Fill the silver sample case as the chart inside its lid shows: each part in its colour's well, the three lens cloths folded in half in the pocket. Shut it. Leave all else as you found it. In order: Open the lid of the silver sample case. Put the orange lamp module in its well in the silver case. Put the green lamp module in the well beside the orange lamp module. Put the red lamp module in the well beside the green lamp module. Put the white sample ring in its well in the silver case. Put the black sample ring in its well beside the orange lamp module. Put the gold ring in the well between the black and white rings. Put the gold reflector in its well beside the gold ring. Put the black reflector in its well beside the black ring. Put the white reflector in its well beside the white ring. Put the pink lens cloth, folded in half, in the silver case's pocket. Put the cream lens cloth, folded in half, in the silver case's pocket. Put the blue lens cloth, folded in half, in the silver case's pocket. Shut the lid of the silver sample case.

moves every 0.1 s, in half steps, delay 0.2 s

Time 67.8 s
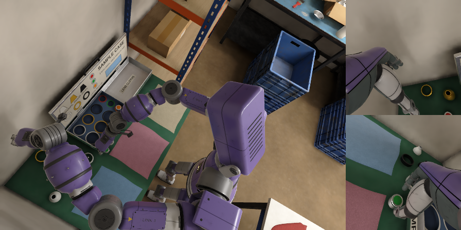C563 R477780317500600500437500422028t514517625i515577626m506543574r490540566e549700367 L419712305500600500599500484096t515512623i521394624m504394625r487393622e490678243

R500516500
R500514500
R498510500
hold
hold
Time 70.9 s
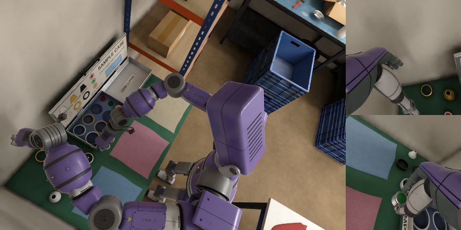C563 R478767320499600500434500425016t515524624i515567626m507544567r490541560e551689375 L419712305500600500599500484096t515512623i521394624m504394625r487393622e490678243

R512492561500520500500t500505500i501495499
R510492561500520500500
R510494561500522498500r500500501
R512494561500522498500
R510492561500520500500
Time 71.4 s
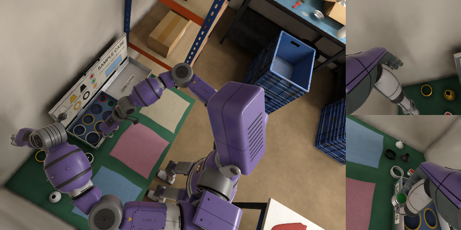C563 R481764335499600500423499437016t515524625i515567626m507544567r490541559e557684382 L419712305500600500599500484096t515512623i521394624m504394625r487393622e491677243

R510494557500518500500e526482524
R509496547500516500500
R506496534500512500500
R503498520
hold
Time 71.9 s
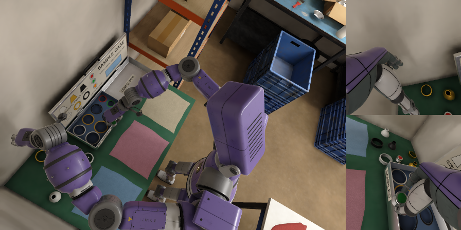C563 R484762349499600500413499451016t515524625i515567626m507544567r490541560e564681389 L419712305500600500599500484096t515512623i521394624m504394625r487393622e490678243

R500500502500502500500
hold
hold
hold
L502500500
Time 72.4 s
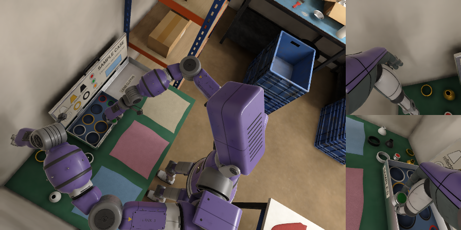C563 R484762351499600500412499453016t515524625i515567626m507544567r490541560e565680390 L419712305500600500599500484096t515512623i521394624m504394625r487393622e490678243

L506500498 B503500500
L510500495 B506501500
L514502495 B508501500
L518502495 B510502500
L524500492 B512502500
L526498492 B514502500
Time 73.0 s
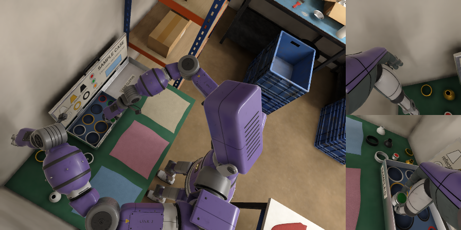C563 R481762352499600500412499453016t515524625i515567626m507544567r490541560e563680391 L419712305500600500599500484096t515512623i521394624m504394625r487393622e488678241

L525502490 B515502500
L528502492 B515502500
L528502492 B514502500
L528498492 B514502500
L526498492 B513502500
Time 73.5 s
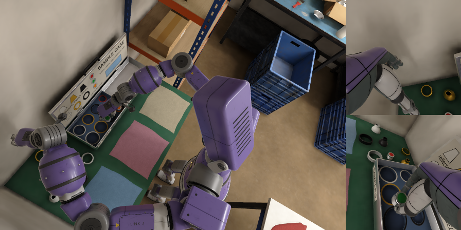C563 R473762354500600500412499453016t515524625i515567626m507544567r490541560e555680394 L419712305500600500599500484096t515512623i521394624m504394625r487393622e480679236

L520500495 B510502500
L516500493 B508502500
L512498495 B505501500
B503500500
hold
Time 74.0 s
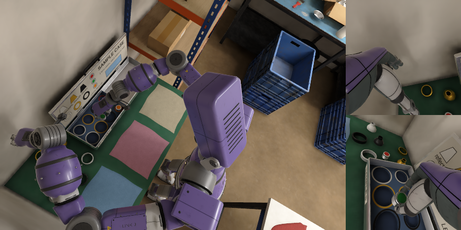C563 R468762356500600500412499453016t515524625i515567626m507544567r490541560e550680395 L419712305500600500599500484096t515512623i521394624m504394625r487393622e476680234

hold
hold
hold
hold
L500500500
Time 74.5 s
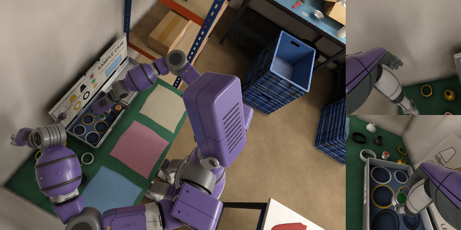C563 R468762356499600500412499453016t515524625i515567626m507544567r490541560e549680395 L419712305500600500599500484096t515512623i521394624m504394625r487393622e476680234

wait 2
R500498500 L500498500
R500496500 L500496500
Re499500510 L500496500e492508499
R500496500e497506518 L500496500e486518497
Re498514524 L502500500500500500500e482526497
Re500512524 Le482522499
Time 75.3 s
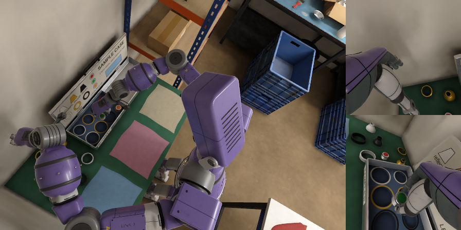C563 R469763356500600500412500453016t515524625i515567626m507544567r490541560e549681397 L419713305501600500599499484096t515512623i521394624m504394625r487393622e474682234

Re499518522 L500496500e482528501
R498498500e499522522 L500498500e482530505
Re501522520 Le482528505
R500498500e501524518 L500498500e484528507
R500498500e503522514 L500500500e486526507
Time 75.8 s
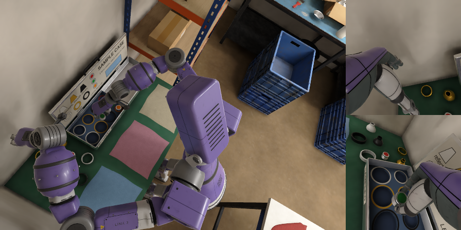C563 R468762356499600500412499453016t515524625i515567626m507544567r490541560e549686403 L419712305500600501599500484096t515512623i521394624m504394625r487393622e469689235

R500500500e503518510 L500500500e490522507
Re501516508 L500502500e492516507
R500502500 Le494510506
L500504500
hold
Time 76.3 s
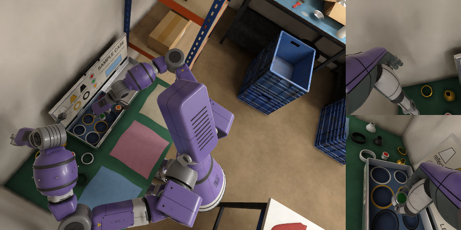C563 R468762356500600500412499453016t515524625i515567626m507544567r490541560e549691406 L419712305500600500599500484096t515512623i521394624m504394625r487393622e467695236

L500504500
hold
hold
hold
Re504522504
Re511546507
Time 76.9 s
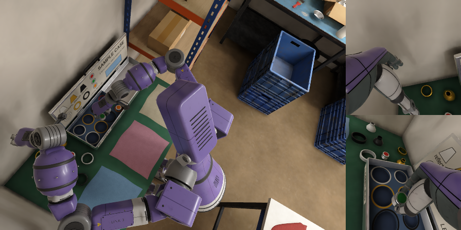C563 R468762356499600500412499453016t515524625i515567626m507544567r490541560e549691406 L419712305500600501599500484096t515512623i521394624m504394625r487393622e467695236

R500502500e513560507
Re512562503
Re510564499
Re512562497
Re510562493
